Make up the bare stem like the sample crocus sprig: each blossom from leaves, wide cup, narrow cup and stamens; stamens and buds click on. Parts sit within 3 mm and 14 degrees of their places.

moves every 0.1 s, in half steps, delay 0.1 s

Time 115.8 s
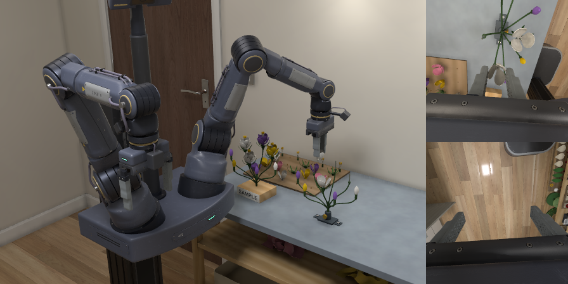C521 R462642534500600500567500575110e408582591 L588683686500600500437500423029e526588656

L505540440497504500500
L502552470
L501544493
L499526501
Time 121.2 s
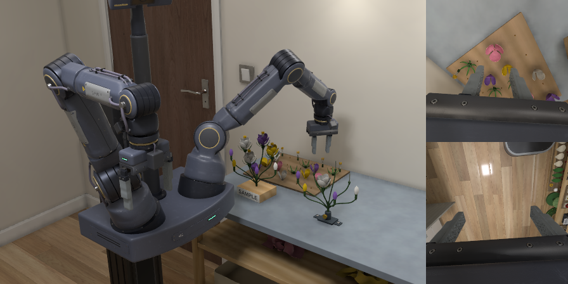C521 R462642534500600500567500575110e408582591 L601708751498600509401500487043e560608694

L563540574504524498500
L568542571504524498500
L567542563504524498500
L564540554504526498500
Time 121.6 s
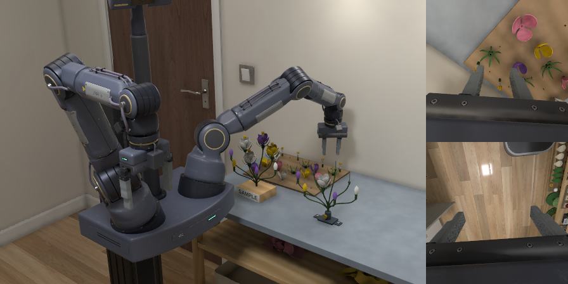C521 R462642534500600500567500575110e408582591 L615717768500599512400500506043e569627707

L546536535504520498500
L522532517
L509522502
hold
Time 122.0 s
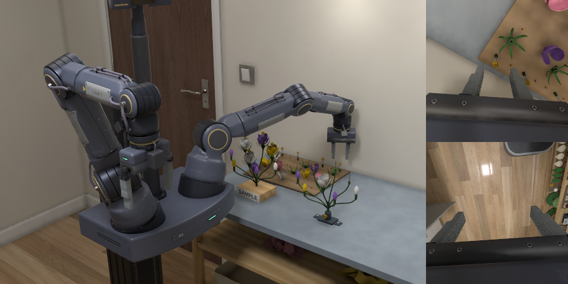C521 R462642534500600500567500575110e408582591 L626726777502599513402500519043e571643716

hold
hold
hold
hold
L496496499
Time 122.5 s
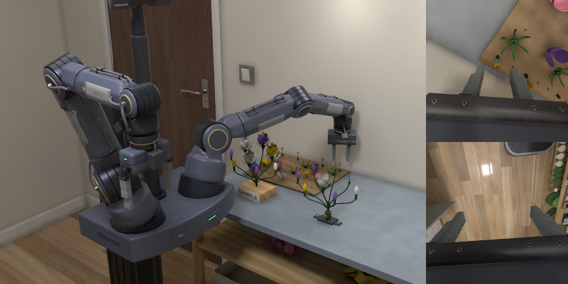C521 R462642534500600500567500575110e408582591 L626727777503599514402500519043e572644716

hold
hold
hold
L496510499500500500477
L496522499
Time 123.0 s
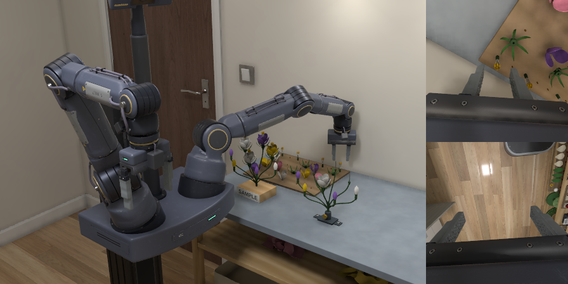C521 R462642534500600500567500575110e408582591 L626727776503599514402500519043e572644716

L497524500
L499516501
hold
hold
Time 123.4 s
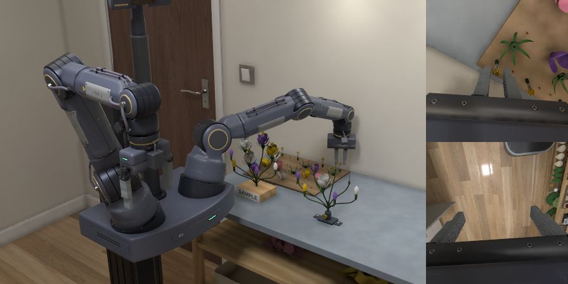C521 R462642534500600500567500575110e408582591 L626732777502599514402500519020e572647717

hold
L497498497499500499493
hold
hold
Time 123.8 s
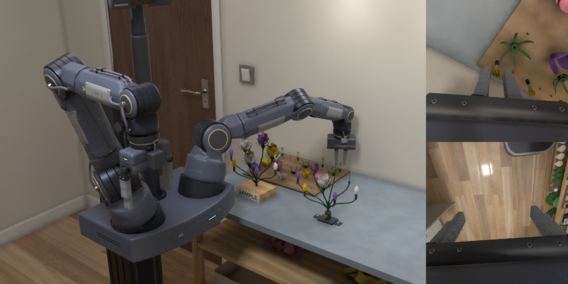C521 R462642534500600500567500575110e408582591 L626732776503599513402500519020e572646717

hold
L497496500500500500495
L497496500500500500495
hold
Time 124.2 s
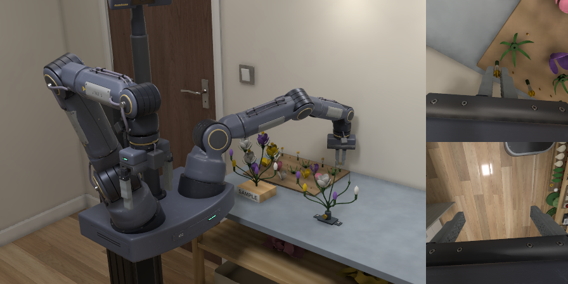C521 R462642534500600500567500575110e408582591 L626732776503599513402500519011e572646717

hold
L497490500500500500496
L497478500500500500504
L504458493
L512434481
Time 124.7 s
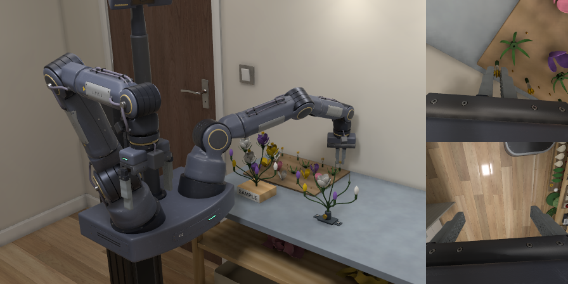C521 R462642534500600500567500575110e408582591 L626730776503599513402500519011e572645717

L515418465e501456466
L510412447
L502412432
L491416423
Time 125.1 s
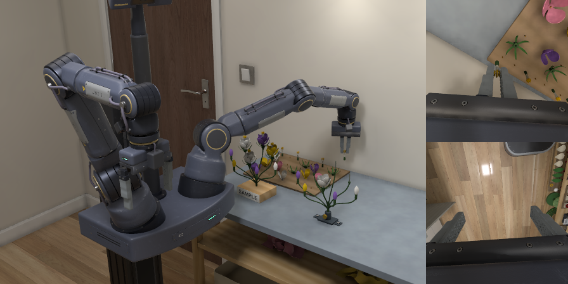C521 R462642534500600500567500575110e408582591 L629714769503599513402500519011e572635710

L482424420
L475428416
L469436414
L465440413
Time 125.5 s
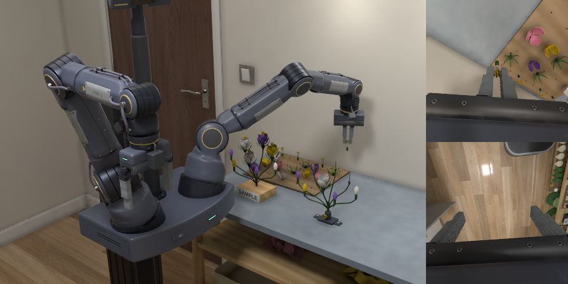C521 R462642534500600500567500575110e408582591 L626697751503599513402501519011e566616696

L461442412
L458448412
L455452409
L455456409e435448459
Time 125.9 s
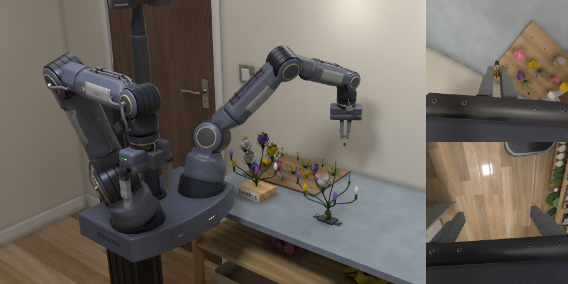C521 R462642534500600500567500575110e408582591 L618685732503599513402501519011e554600684

L453460408
L450464405
L449470407
L449476407
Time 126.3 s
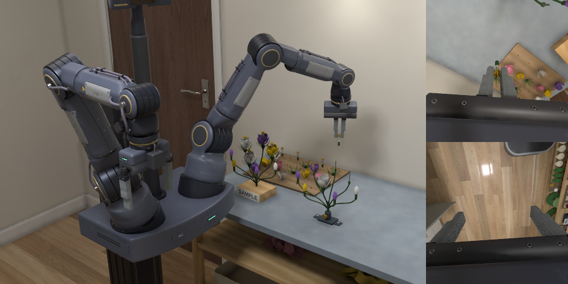C521 R462642534500600500567500575110e408582591 L608676711503599513402501519011e538589677

L449482404
L449492404e446482476
L450510405e457490467
L453528408e471496463
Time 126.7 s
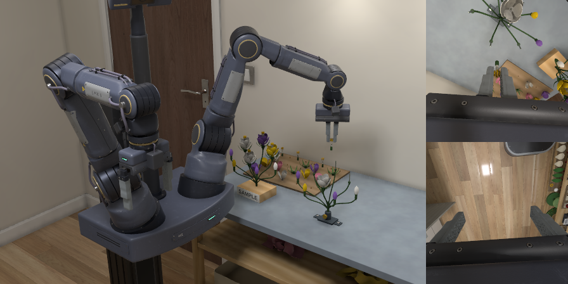C521 R461642534500600500567500575110e408582591 L597673690503599513402500519011e524583674

L463548427e491504462
L477568453
L489568479
L495550493
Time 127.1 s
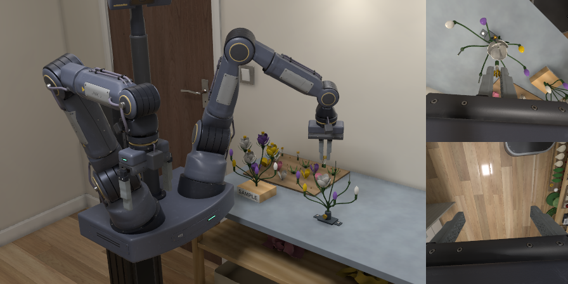C521 R461642534500600500567500575110e408582591 L589683674503599514402500519011e521584665

L497526500
L499510501
hold
hold
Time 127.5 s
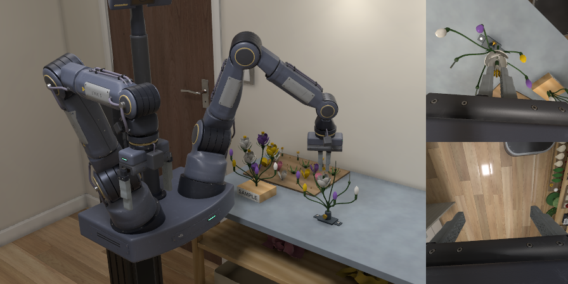C521 R461642534500600500567500575110e408582591 L589691673503599513402500519011e525585663

hold
hold
hold
L500500503
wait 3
L499502501
L497504500
